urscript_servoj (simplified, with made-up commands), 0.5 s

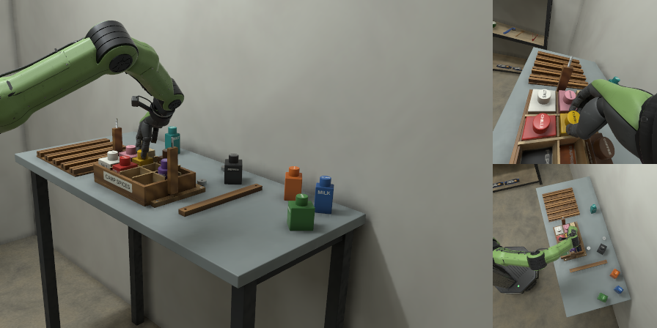R joints -35 131 88 40 117, 526 -355 100, -12 19 -97, 85 52 0, 23, tips 15 27 124, 24 64 125, 6 65 125, -10 43 56. Torso joints 582. Base. Camera -827 -964 557, 93 21 -32, 23 -97 4
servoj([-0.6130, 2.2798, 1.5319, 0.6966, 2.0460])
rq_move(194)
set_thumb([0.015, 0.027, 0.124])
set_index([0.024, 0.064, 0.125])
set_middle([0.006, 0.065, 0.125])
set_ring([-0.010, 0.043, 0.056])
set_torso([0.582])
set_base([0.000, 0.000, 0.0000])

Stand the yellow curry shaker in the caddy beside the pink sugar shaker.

servoj([-0.6061, 2.2816, 1.5272, 0.7058, 2.0505])
rq_move(169)
set_thumb([0.014, 0.021, 0.125])
set_index([0.024, 0.070, 0.126])
set_middle([0.006, 0.071, 0.126])
set_base([0.000, 0.000, -0.0001])
